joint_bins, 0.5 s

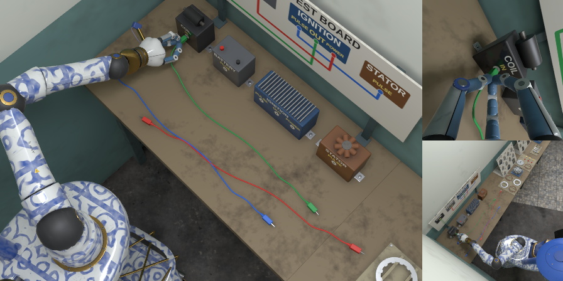R joints -63 69 -65 100 143 13 -19, 721 109 63, 84 -21 -50, 3 -90 43, 1, tips 0 -9 146, 6 4 144, -8 4 145. Torso joints 494. Camera 6 -545 1550, 30 24 -92, 53 -85 -5

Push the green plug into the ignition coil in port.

131 127 129 125 126 127 128 0 128 128 128 128 128 128 128 128 128 128
